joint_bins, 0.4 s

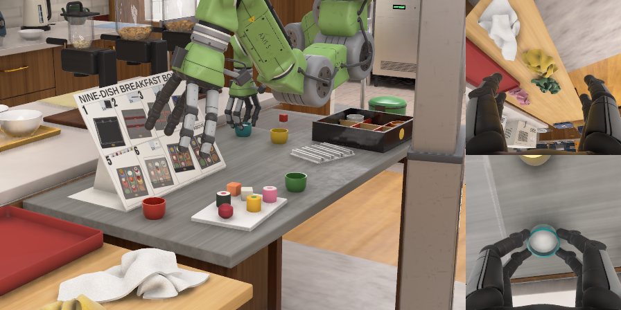R joints 39 42 4 41 147 105 40, 518 -553 40, 0 0 -100, 39 92 0, 40, tips 19 -28 146, 18 29 146, -18 28 146, -18 -28 146. L joints 74 -10 79 66 127 154 2, 254 632 322, 27 26 -93, -69 72 0, 126, tips 18 74 147, 18 -74 147, -18 -74 147, -18 74 147. Torso joints 793. Base. Camera -207 1739 642, 30 -91 -28, -95 -31 0

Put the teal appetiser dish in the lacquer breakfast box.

129 114 152 147 107 168 107 51 128 128 128 128 128 128 128 128 128 128 128 128 128 128 128 128 128 128 128 255 128 128 128 128 128 128 128 128 128 128 128 128 128 128 128 128
